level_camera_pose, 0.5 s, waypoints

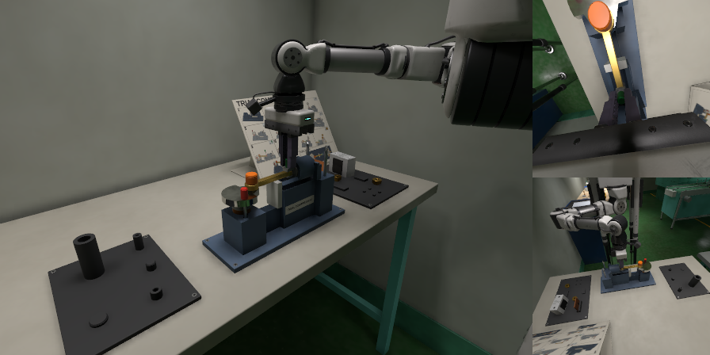R 47 222 640, 0 100 0, -65 0 76, 13. Base. Camera 382, -1 38 93, 100 2 0
R512556410500600500435500576013 B500500500

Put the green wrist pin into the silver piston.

R512556410501600500435500576030
